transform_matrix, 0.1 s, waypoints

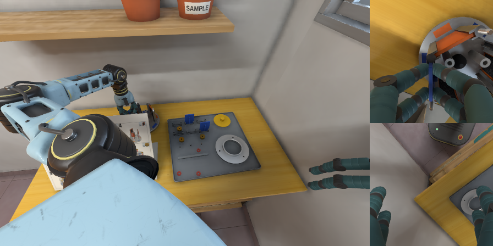R 402 -98 1161, 0 0 -100, -29 96 0, 112, tips 19 -66 131, 19 66 131, -19 66 131, -19 -66 131. L 225 640 927, -2 0 -100, 98 -18 -2, 0, tips 19 7 131, 19 -9 131, -19 -8 131, -19 7 131. Base. Head 49 50. Camera 102 61 1469, 42 49 -77, 76 -65 0
right matrix: -0.956 -0.294 -0.001 0.402 -0.294 0.956 -0.002 -0.098 0.002 -0.002 -1.000 1.161; gripper: 0.112; thumb: 0.019 -0.066 0.131; index: 0.019 0.066 0.131; middle: -0.019 0.066 0.131; ring: -0.019 -0.066 0.131
left matrix: 0.176 0.984 -0.024 0.225 0.984 -0.176 -0.003 0.640 -0.007 -0.023 -1.000 0.927; gripper: 0.000; thumb: 0.019 0.007 0.131; index: 0.019 -0.009 0.131; middle: -0.019 -0.008 0.131; ring: -0.019 0.007 0.131
base: 0.000 0.000 0.000
head: 0.863 0.871

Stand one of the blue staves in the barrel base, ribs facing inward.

right matrix: -0.956 -0.294 -0.001 0.401 -0.294 0.956 -0.001 -0.098 0.001 -0.001 -1.000 1.161
left matrix: 0.176 0.984 -0.024 0.225 0.984 -0.176 -0.002 0.640 -0.006 -0.023 -1.000 0.927; gripper: 0.002; thumb: 0.019 0.009 0.131; index: 0.019 -0.011 0.131; middle: -0.019 -0.010 0.131; ring: -0.019 0.010 0.131
base: 0.000 0.000 -0.001
head: 0.860 0.870
